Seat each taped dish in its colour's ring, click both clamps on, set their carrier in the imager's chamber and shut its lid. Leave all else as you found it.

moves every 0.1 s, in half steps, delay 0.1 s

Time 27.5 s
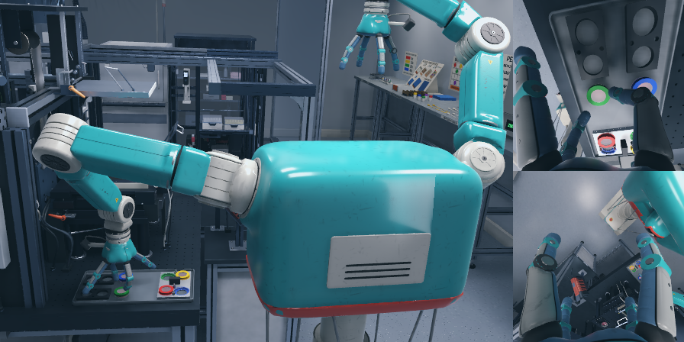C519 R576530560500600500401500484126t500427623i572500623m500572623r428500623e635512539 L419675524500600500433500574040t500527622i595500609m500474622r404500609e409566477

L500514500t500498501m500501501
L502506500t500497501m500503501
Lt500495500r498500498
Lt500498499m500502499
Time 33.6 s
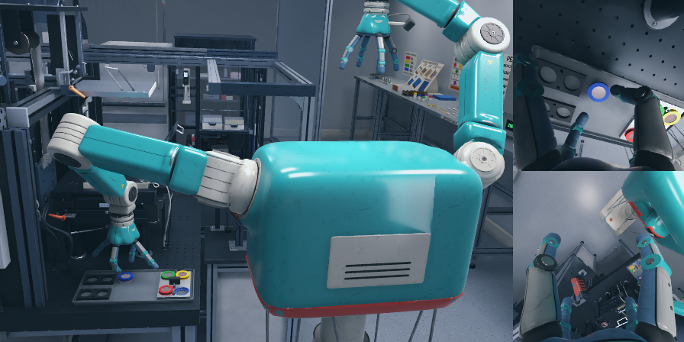C519 R576530560500600500401500484126t500427623i572500623m500572623r428500623e635512539 L416671542500600500530500595049t500531624i596500608m500469623r404500609e411568489

L500516500500496500500t500494498i496500503m500507498r502500501
L502530498500494500500t500498500i500500501m500502500r500500499
L502536498500494500500t500496499i497500503m500505499r501500501
L500528500t500502501i502500499m500498501r498500498
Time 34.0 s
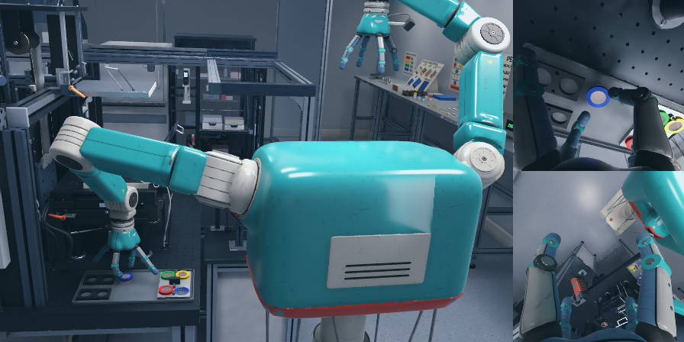C519 R576530560500600500401500484126t500427623i572500623m500572623r428500623e635512539 L416677542500600499527500596041t500527623i595500609m500473622r407500612e411571492

L500516500502498502500t500497500m500502501r496500497
L500506498t500497501m500502501
Lt500496500m500504500
Lt500499500m500501500
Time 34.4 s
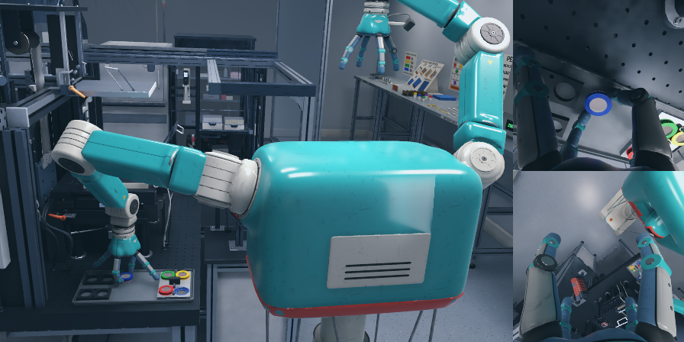C519 R576530560500600500401500484126t500427623i572500623m500572623r428500623e635512539 L416680542499600500526500597037t500525623i596500609m500475623r405500610e411572493

Lt500497498i499500500m500506498r501500501
L500498500t500496498i497500503m500507498r504500503
Lt500495499i496500503r505500504
L500496500i497500503r505500504
L500486498i497500502r505500504
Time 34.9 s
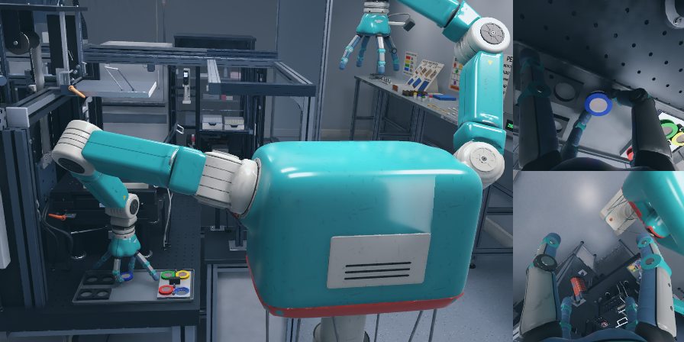C519 R576530560500600500401500484126t500427623i572500623m500572623r428500623e635512539 L416680542499600500526500597035t500524623i592500612m500476623r408500612e411572493

L500474498500500498500i496500503r505500504
L506458497t500496498i496500503r505500503
L519450492i496500503r503500502
L546466483e501476488
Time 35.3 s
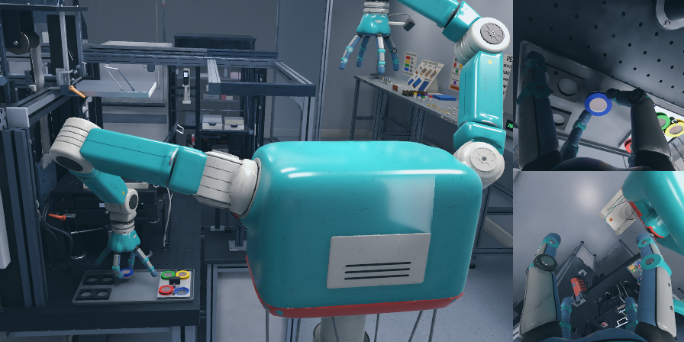C519 R576530560500600500401500484126t500427623i572500623m500572623r428500623e635512539 L417675542500600500526500597035t500524623i588500615m500476623r413500616e411570491

L573486474500498500500i499500501r503500502
L588496469
L592500468i501500499r502500501
L594500466498498500500i502500498
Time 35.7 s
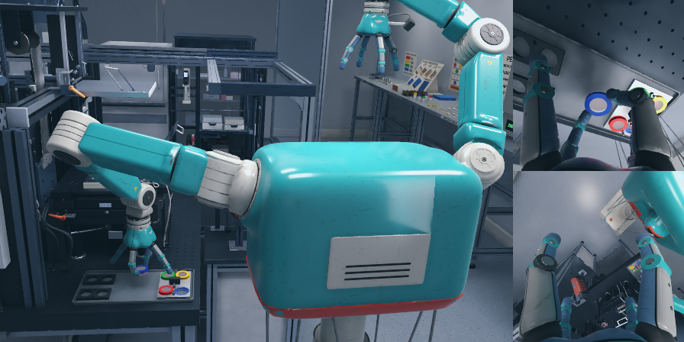C519 R576530560500600500401500484126t500427623i572500623m500572623r428500623e635512539 L431670537500600500525500597035t500524623i586500617m500476623r416500618e411566489

L592500466
L586500469
L573500474
L548498483
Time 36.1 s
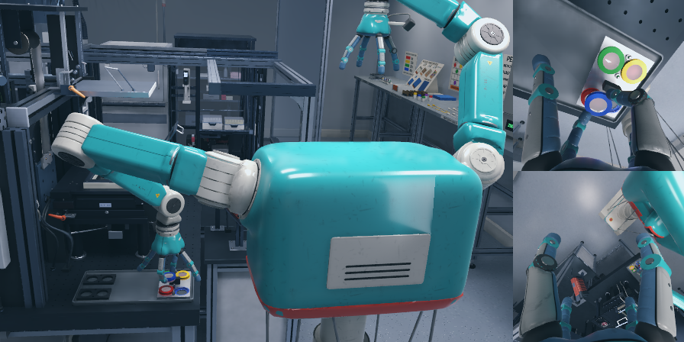C519 R576530560500600500401500484126t500427623i572500623m500572623r428500623e635512539 L451671530500600500524500597035t500524623i585500618m500476623r417500618e412569494

L525498491e504500517
hold
L502498498
hold
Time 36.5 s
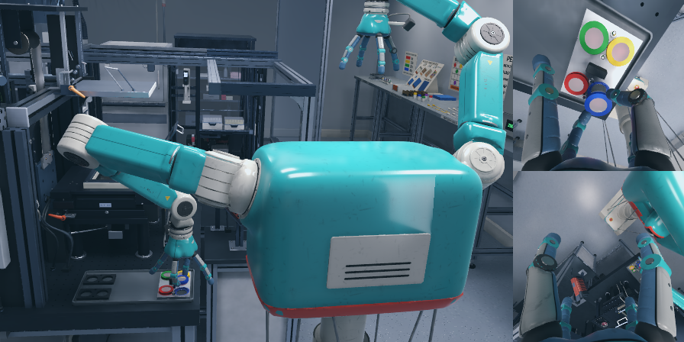C519 R576530560500600500401500484126t500427623i572500623m500572623r428500623e635512539 L458671528500600500524500597035t500524623i585500618m500476623r417500618e413570497

hold
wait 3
L500504500
L502512500
L502520498
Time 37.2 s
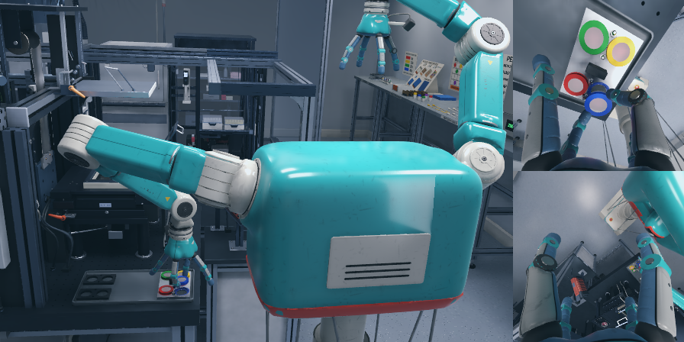C519 R576530560500600500401500484126t500427623i572500623m500572623r428500623e635512539 L458673528500600500524500597035t500524623i585500618m500476623r417500618e413571498

L500526498
L500520500
L500512500
L500506500
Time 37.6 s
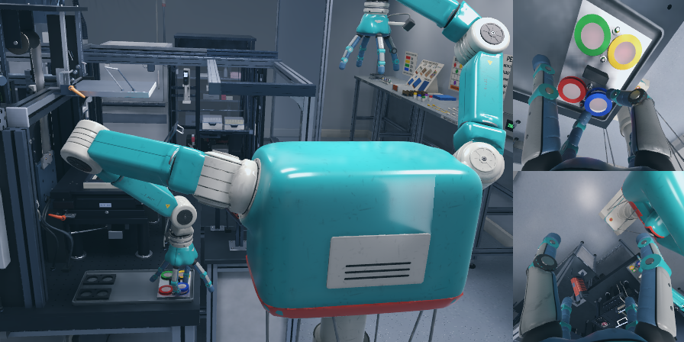C519 R576530560500600500401500484126t500427623i572500623m500572623r428500623e635512539 L458677528500600499524500597035t500524623i585500618m500476623r417500618e413574500

L500504498t500497499i503500498m500505498
Lt500499500i501500499m500502500
L500500498t500501500i501500500m500499500
Lt500502500m500498500
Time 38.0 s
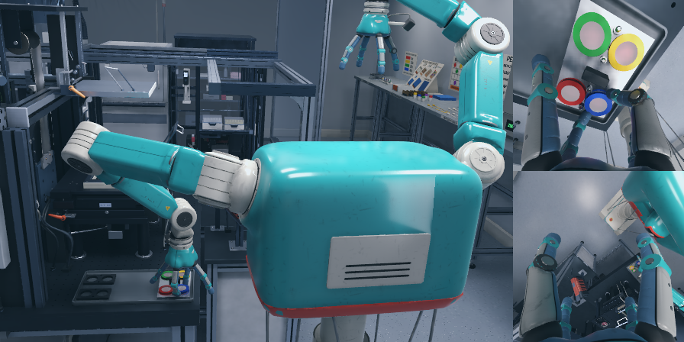C519 R576530560500600500401500484126t500427623i572500623m500572623r428500623e635512539 L458678528500600500524500597036t500524623i584500618m500475623r417500618e413575500

Lt500503500m500497500
Lt500504500i501500500m500495500
Lt500504500i506500496r494500496
Lt500503500i508500494m500496500r491500493
